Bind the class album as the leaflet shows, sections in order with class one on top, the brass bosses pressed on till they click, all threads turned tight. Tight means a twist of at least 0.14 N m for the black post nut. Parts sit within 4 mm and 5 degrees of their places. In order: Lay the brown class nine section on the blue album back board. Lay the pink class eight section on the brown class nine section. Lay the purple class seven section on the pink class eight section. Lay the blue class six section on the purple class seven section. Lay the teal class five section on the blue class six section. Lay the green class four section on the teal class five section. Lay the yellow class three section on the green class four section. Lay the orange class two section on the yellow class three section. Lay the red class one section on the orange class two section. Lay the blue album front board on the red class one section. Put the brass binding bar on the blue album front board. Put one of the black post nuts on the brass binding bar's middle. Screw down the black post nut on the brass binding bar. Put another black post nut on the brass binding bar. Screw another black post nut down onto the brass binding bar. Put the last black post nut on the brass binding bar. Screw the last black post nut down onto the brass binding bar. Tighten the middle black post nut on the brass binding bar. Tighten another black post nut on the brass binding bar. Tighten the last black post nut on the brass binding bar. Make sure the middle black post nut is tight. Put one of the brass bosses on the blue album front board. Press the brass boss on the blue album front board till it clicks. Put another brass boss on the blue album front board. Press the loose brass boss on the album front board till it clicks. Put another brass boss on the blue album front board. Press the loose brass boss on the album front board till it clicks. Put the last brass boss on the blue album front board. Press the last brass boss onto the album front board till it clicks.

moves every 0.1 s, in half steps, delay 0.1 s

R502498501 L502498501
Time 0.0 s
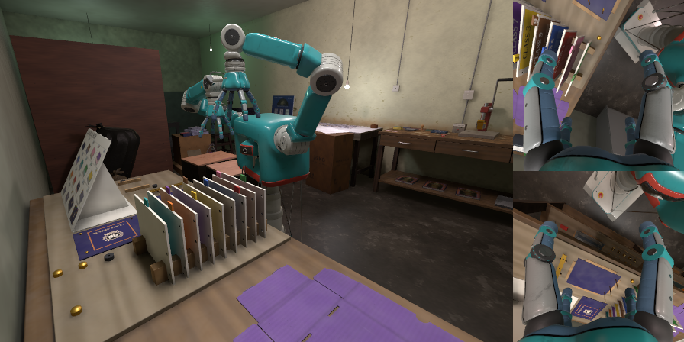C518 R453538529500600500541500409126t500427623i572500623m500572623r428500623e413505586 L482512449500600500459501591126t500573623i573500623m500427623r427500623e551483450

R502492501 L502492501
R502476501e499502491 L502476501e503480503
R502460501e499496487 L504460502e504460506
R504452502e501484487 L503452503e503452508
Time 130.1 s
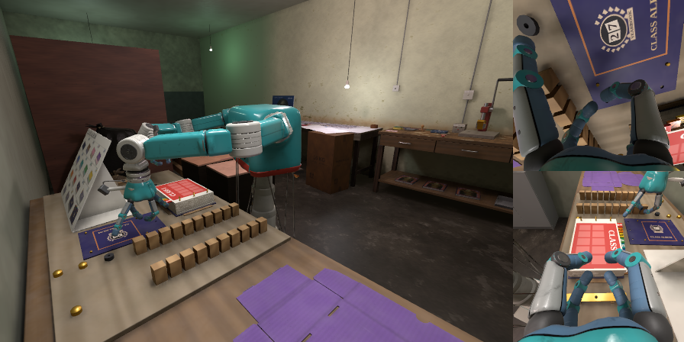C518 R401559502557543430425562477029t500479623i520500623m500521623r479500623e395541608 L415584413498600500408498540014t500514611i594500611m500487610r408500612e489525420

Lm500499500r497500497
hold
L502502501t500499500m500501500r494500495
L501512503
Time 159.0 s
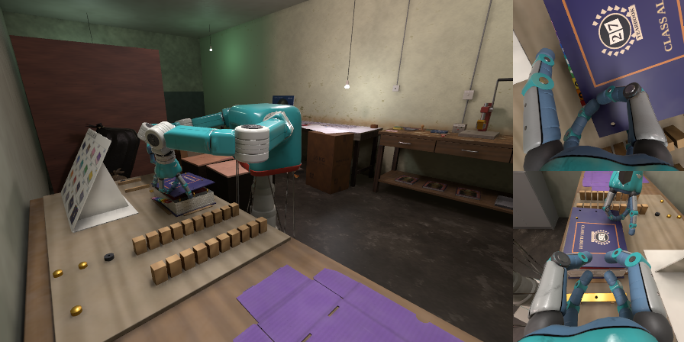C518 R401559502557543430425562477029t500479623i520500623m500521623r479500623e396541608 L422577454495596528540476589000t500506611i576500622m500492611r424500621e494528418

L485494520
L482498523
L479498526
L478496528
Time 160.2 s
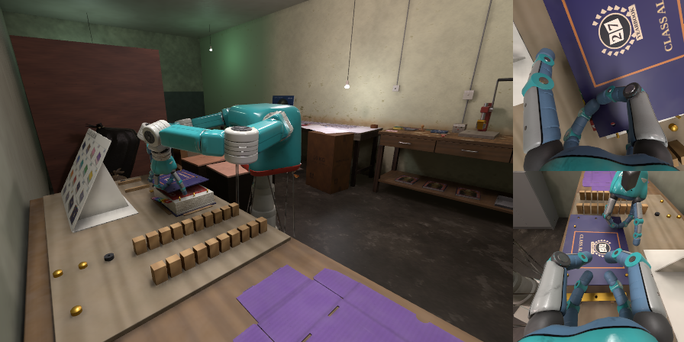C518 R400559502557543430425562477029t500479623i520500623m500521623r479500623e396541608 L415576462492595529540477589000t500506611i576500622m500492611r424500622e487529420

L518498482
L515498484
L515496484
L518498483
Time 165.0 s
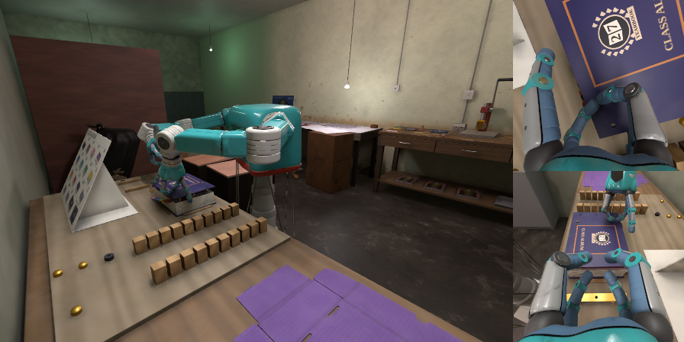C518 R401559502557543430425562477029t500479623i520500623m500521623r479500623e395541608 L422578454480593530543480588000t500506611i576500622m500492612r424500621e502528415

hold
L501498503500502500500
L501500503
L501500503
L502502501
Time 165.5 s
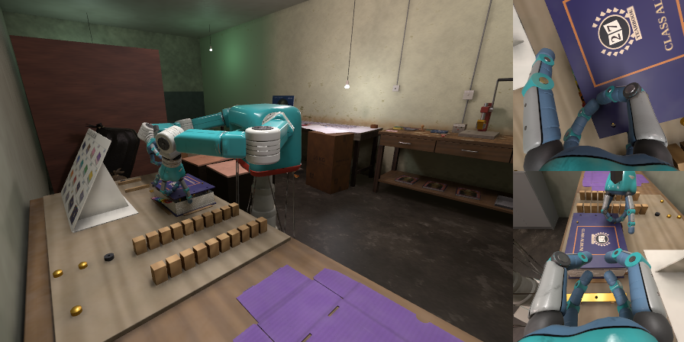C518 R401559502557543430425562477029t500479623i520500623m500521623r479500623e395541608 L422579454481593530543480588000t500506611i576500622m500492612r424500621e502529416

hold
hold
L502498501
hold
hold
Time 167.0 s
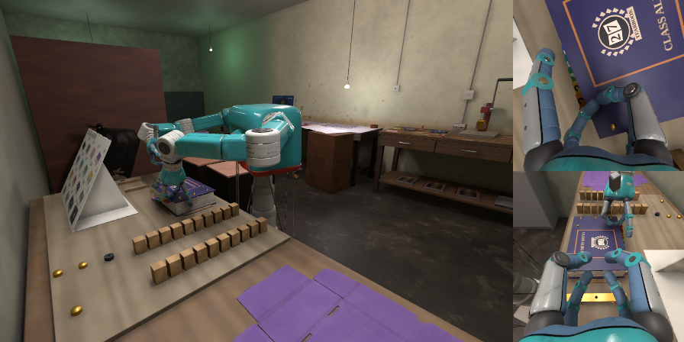C518 R401559502557543430425562477029t500479623i520500623m500521623r479500623e395541608 L423582454481593530543480588000t500506611i576500622m500492612r424500621e502530416

L502498501
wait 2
Lt500486484m500515489
Lt500495495m500505497
Lt500501500m500499500r500500501
Lt500502500m500498500r499500500
Lt500504500m500496500r501500500
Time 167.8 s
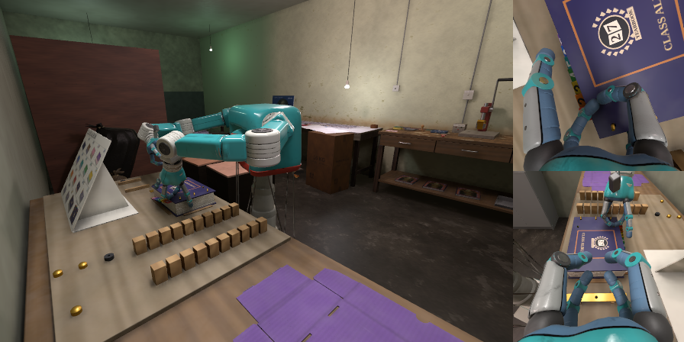C518 R401559502557543430425562477029t500479623i520500623m500521623r479500623e395541608 L423582454481593530543480588001t500507612i576500622m500492612r423500621e502530416

Lt500505500m500495500
Lt500507500i510500495m500494500r491500495
Li515500491r486500492
Li514500491r486500492
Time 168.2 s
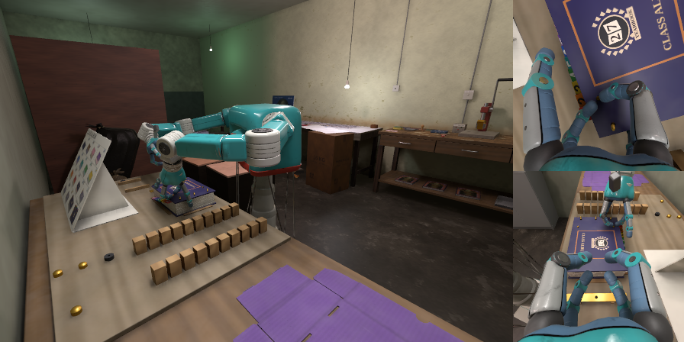C518 R401559502557543430425562477029t500479623i520500623m500521623r479500623e395541608 L423582454481593531543480588011t500512611i578500621m500488611r422500621e502530416

Li511500492m500498500r489500492
Li508500494m500498500r493500494
hold
Lr498500498
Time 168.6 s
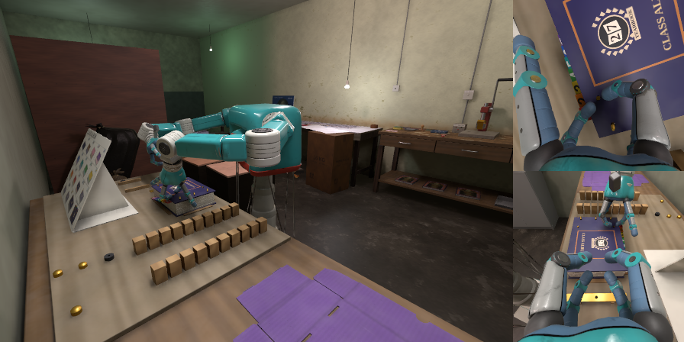C518 R401559502557543430425562477029t500479623i520500623m500521623r479500623e395541608 L423582454481593531543480588016t500515611i594500611m500485611r408500612e502530416

L502496501i501500499r498500498
L502494501i501500499m500499501r498500498
L502492501
L503488499
L503482497i502500498m500501500r496500497
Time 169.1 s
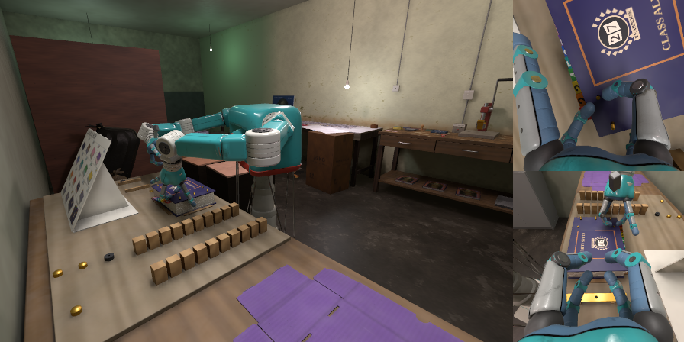C518 R401559502557543430425562477029t500479623i520500623m500521623r479500623e395541608 L423582454481593531543480588018t500515611i595500610m500484611r410500614e502530416

L505474498
L505468498
L505464498r497500497
L503464499r497500497
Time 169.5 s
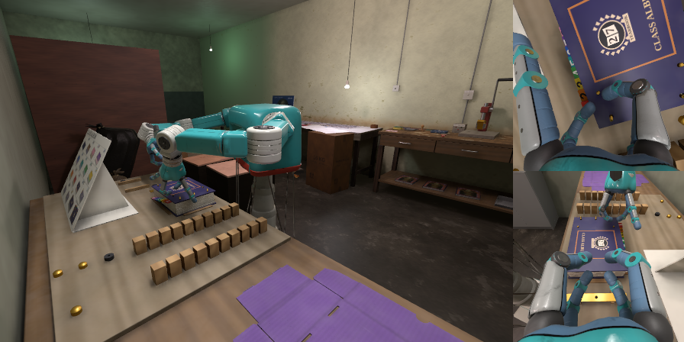C518 R401559502557543430425562477029t500479623i520500623m500521623r479500623e395541608 L423577454481593531543480588017t500515611i595500610m500485611r407500611e503528415

L502468501r497500497
L502478501
hold
hold
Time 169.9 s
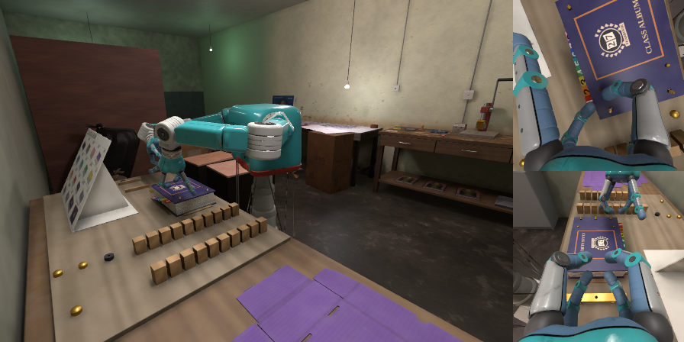C518 R401559502557543430425562477029t500479623i520500623m500521623r479500623e395541608 L423571453481593531543480588017t500515611i595500610m500485611r407500612e503525415

hold
Lt500502502i501500499m500498502r498500498
Lt500514510i496500504m500486510r503500503
Lt500533514i487500509m500465515r511500508
Lt500547510i481500512m500451510r517500510
Lt500542502i483500510m500456502r517500509
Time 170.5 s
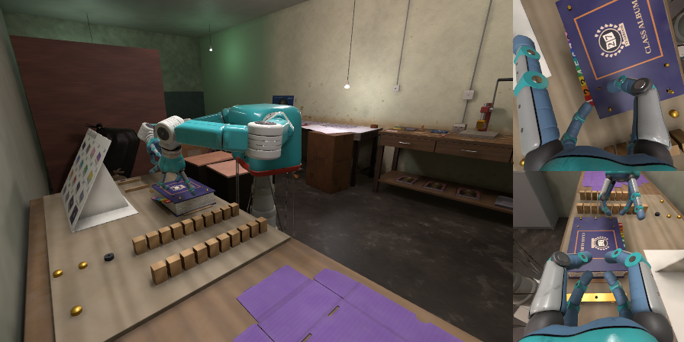C518 R401559502557543430425562477029t500479623i520500623m500521623r479500623e395541608 L423571453481593531543480588046t500530622i590500614m500471622r411500614e503525415

Lt500526497i489500505r511500505
hold
hold
Lm500499499
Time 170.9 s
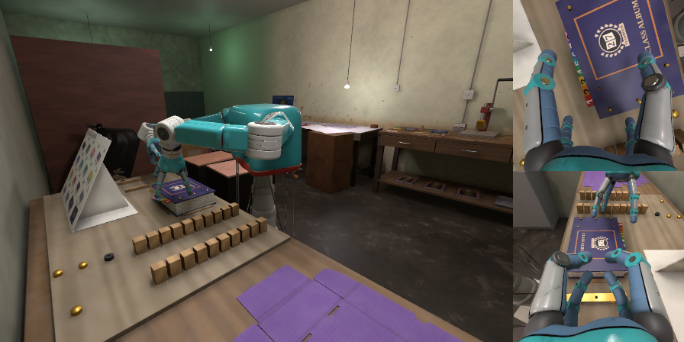C518 R401559502557543430425562477029t500479623i520500623m500521623r479500623e395541608 L423571453481593531543480588126t500572624i573500623m500428624r427500623e503525415

L502492501498502499500t500491500i492500500m500508499r509500500
L501480503498506499500t500487500i488500500m500512499r512500500
L494476515496512500500t500489500i488500500r511500500
L485480533492522499500t500492499i489500499m500510499r510500499
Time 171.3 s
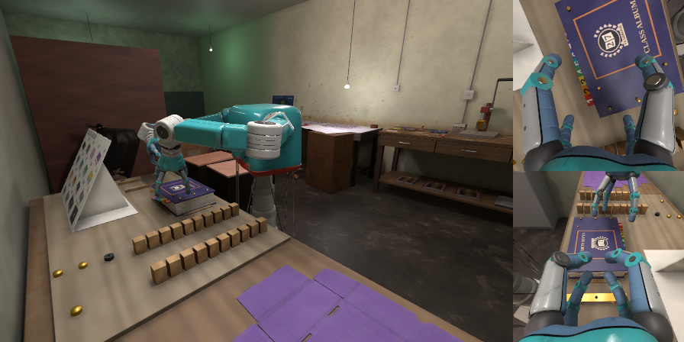C518 R401559502557543430425562477029t500479623i520500623m500521623r479500623e395541608 L423570454482593530545481587116t500564624i565500624m500435624r435500624e502525415

L484488534492524499500t500494500i489500500m500512500r511500500
Lt500495500i488500500m500512500r511500500
Lt500495500i488500500m500512500r512500500
Lt500494500i488500500m500512500r511500500
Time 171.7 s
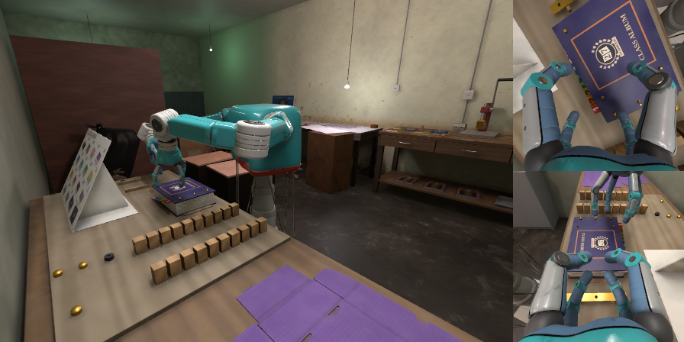C518 R401559502557543430425562477029t500479623i520500623m500521623r479500623e395541608 L420567459486595528556484581093t500555623i552500623m500449623r448500623e495525417

Lt500492500i488500500m500512500r511500500
Lt500491500i488500500m500512500r512500500
Lt500491500i495500500m500505500r511500500
Lt500491500i495500500m500505500r506500500
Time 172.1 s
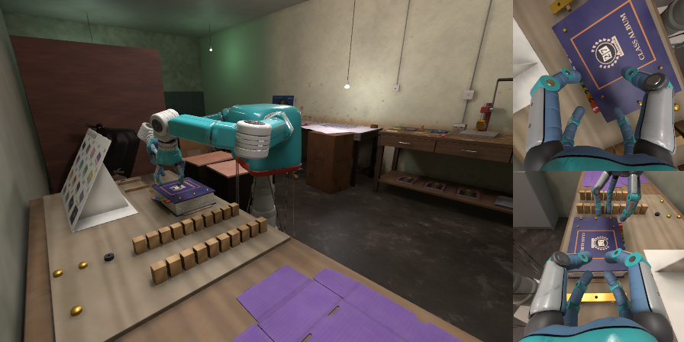C518 R401559502557543430425562477029t500479623i520500623m500521623r479500623e395541608 L421567459486595528556484581071t500546623i538500623m500462623r461500623e495525417

Lt500488500i496500500m500504500r504500500
Lt500494499i489500498m500511498r511500497
Lt500497500i498500500m500502500r501500500
L500498504499502502500t500495499i494500499m500506499r505500499
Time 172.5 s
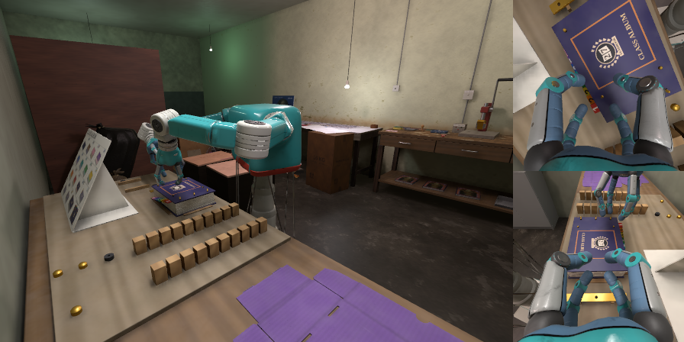C518 R401559502557543430425562477029t500479623i520500623m500521623r479500623e395541608 L421567459486595528556484581052t500534623i531500623m500469623r470500623e495525417

L490502524496514500500t500497500i503500501m500497501r496500501
L479506546491528501500
L470506557488536502500
L471508560487538501500
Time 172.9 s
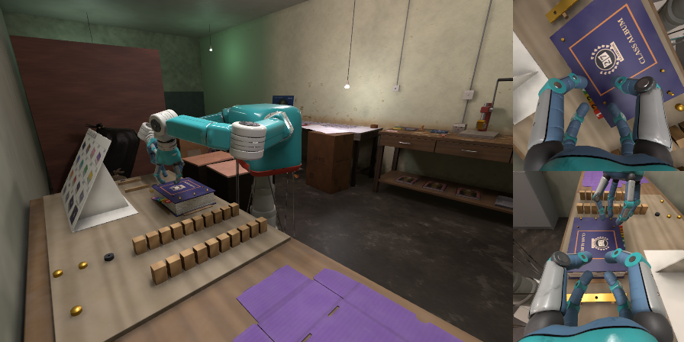C518 R401559502557543430425562477029t500479623i520500623m500521623r479500623e395541608 L418568463488596527564487576048t500531623i530500623m500470623r470500623e490526419

L474508559487536501500e437500533
L474508559488534502500
L482504538493524501500
hold
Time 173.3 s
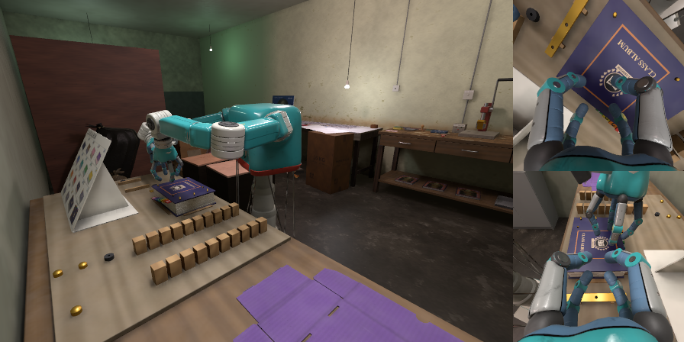C518 R401559502557543430425562477029t500479623i520500623m500521623r479500623e396541608 L412571476494598520582493557049t500531623i531500623m500469623r469500623e476527426

L502496501
hold
L500498504500502500500
L489502521496514500500
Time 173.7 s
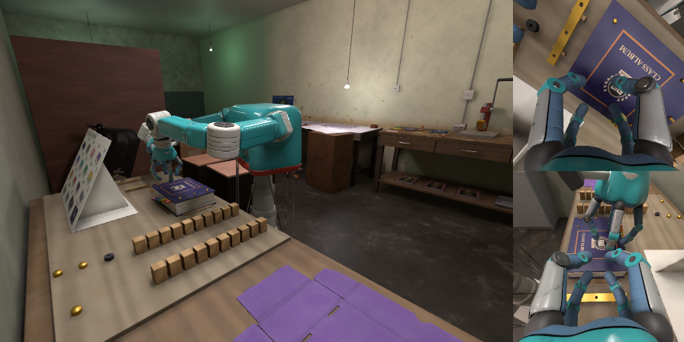C518 R401559502557543430425562477029t500479623i520500623m500521623r479500623e396541608 L411571477495598519584494553049t500531623i531500623m500469623r469500623e474527428

L479506546489528500500
L474508559487534499500
L471508560488536502500
L472508558488536502500
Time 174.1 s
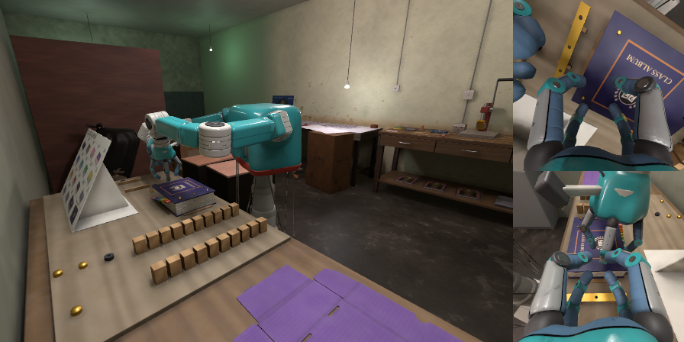C518 R401559502557543430425562477029t500479623i520500623m500521623r479500623e396541608 L407573485498599514592496538049t500531623i531500623m500469623r469500623e466527434

L472506558488534502500i501500500
Ri501500501 L483504541491524501500i502500500
Ri506500502r506500499 Li505500500
Ri510500504r509500499 Li507500500
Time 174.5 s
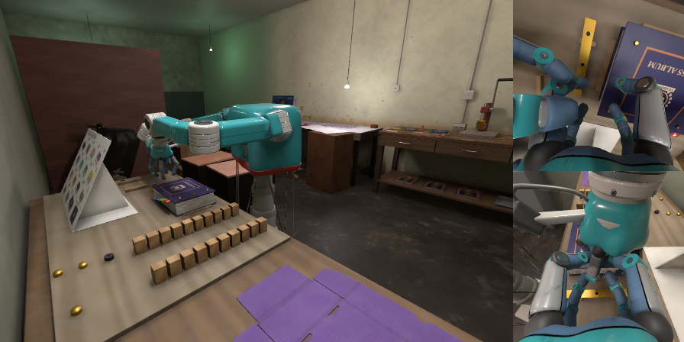C518 R399560503556543430425562478029t500479623i514500620m500521623r473500624e395541609 L402574494500600507598499518049t500531623i527500623m500469623r469500623e457527443

Ri512500504r511500498 Li509500500
Ri514500505r512500498 L503496514i509500501
Rt500501500i515500505r512500497 L510480508i509500501
Ri516500505r512500497 L522462498495504496500i509500501
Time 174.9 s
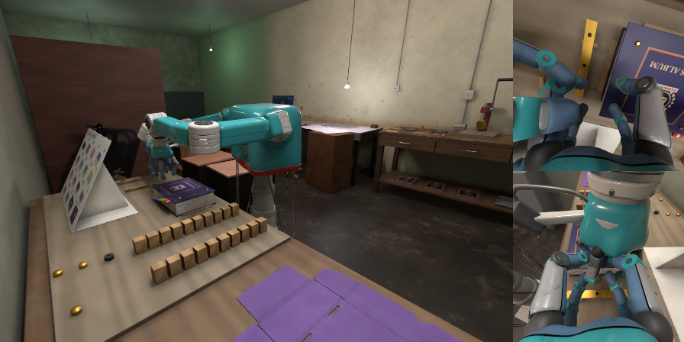C518 R400560503557542429425563478029t500479623i513500620m500521623r474500625e395541609 L402574494498600509599500516049t500531623i528500622m500469623r469500623e457527443

Ri514500504r511500497 L551466475493506495500i509500501
Rr510500497 L579480454494508498500i509500501
Ri497500499r510500496 L600490441i507500500
Ri492500497r506500497 L604494436498510499500i504500500
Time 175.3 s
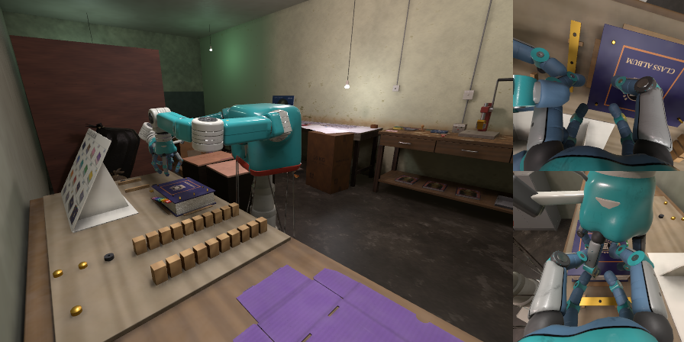C518 R403559502558542431426563476040t500468626i530500626m500521623r479500624e396541607 L410569489500600506599499516049t500531623i535500623m500469623r469500623e463524437

Rt500506498r496500501 L595494435i498500500
Ri495500499r494500502 L594498434498506499500i495500500
Rr494500502 L592498434498506499500i494500500
L591498436
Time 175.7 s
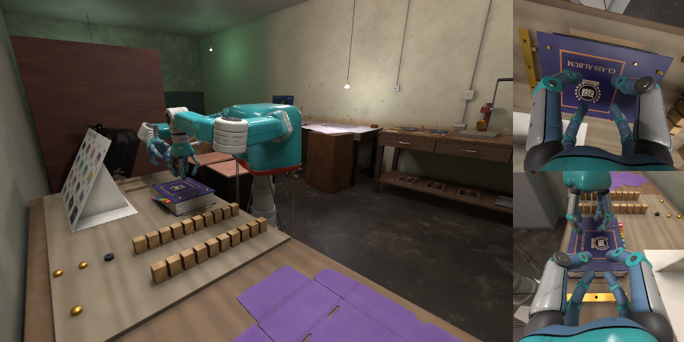C518 R401559502557543430425562477028t500480623i522500623m500521623r483500622e396541608 L430569475500600505599499511049t500531623i536500624m500469623r469500623e482523423

L591498436498504499500
L584496441498506499500
L546496471498506499500
L498498510498506499500e488496502
